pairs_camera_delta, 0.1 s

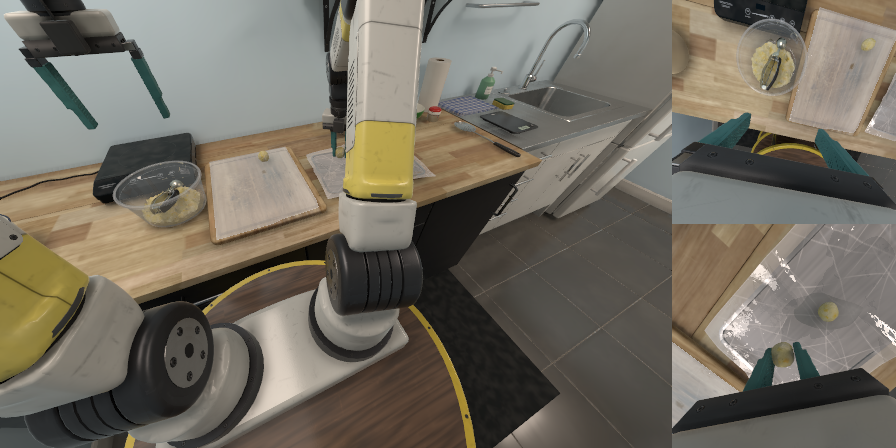R 17 -256 807, 1 63 78, 98 15 -13, 32. L -395 -207 425, 0 68 73, 91 -30 28, 110. Camera 496, 0 -68 -73

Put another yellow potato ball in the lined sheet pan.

R: position x=+25 y=+14 z=+12 rotation rx=-0.1 ry=+2.3 rz=+2.5 grip=-1 | L: position x=+0 y=+0 z=+0 rotation rx=+0.1 ry=+0.0 rz=+0.0
